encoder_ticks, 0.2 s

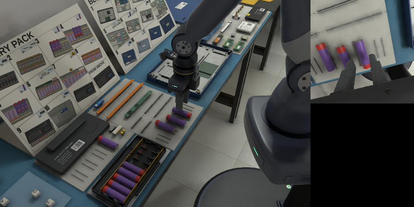R joints 18 30 117 0 33 15, 361 -99 54, 0 0 -100, -55 -84 0, 28. Torso joints 515. Camera 464 591 687, -2 -74 -68, -100 4 -1
2257,2395,3375,2050,2421,2215,28,515

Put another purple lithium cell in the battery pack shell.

2257,2398,3375,2050,2417,2214,28,515
